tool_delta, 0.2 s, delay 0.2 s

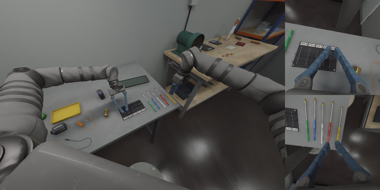R 206 462 454, -9 99 9, 71 0 71, 19. L -117 520 341, 31 75 -58, -88 -1 -48, 12. Camera 575, 0 74 67, 100 0 0

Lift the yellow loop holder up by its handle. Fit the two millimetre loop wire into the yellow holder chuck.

R535541568496507531500 L500500500500500500500
